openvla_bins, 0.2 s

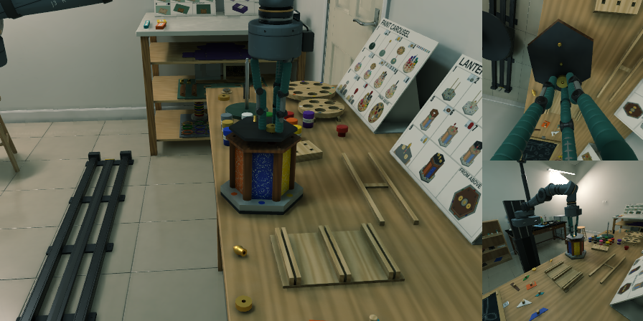R 64 -77 970, 0 90 44, 41 -40 82, 25. Base. Camera 1360, 0 -90 -43

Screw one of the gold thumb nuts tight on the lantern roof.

129 128 128 128 206 165 38 128 128 128
